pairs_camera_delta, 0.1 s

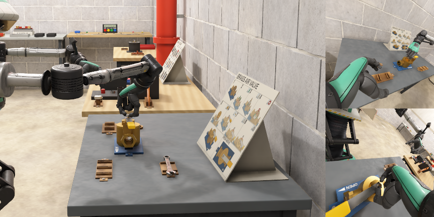R -122 32 1927, 0 98 21, -69 -15 71, 10, tips 18 29 107, 18 65 108, 7 44 74, -10 40 66, -21 39 60. L -299 -107 2270, 0 75 -67, -100 -1 -1, 67, tips 15 -6 124, 23 -87 125, 6 -88 125, -10 -41 66, -21 -39 59. Base. Camera 534, 0 -98 -20

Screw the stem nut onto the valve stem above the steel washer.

R: position x=+1 y=+0 z=+0 rotation rx=+0.0 ry=+3.4 rz=+0.7 grip=-5 thumb thumb_x=+0 thumb_y=+5 thumb_z=+0 index index_x=+0 index_y=-5 index_z=+0 middle middle_x=+0 middle_y=+0 middle_z=-1 ring ring_x=+0 ring_y=+0 ring_z=+0 little little_x=+0 little_y=+0 little_z=+0 | L: position x=+0 y=+0 z=+0 thumb thumb_x=+0 thumb_y=+0 thumb_z=+0 index index_x=+0 index_y=+0 index_z=+0 middle middle_x=+0 middle_y=+0 middle_z=+0 ring ring_x=+0 ring_y=+0 ring_z=-1 little little_x=+0 little_y=+0 little_z=-1 | base forward=+0 left=+0 turn_left=+0.0
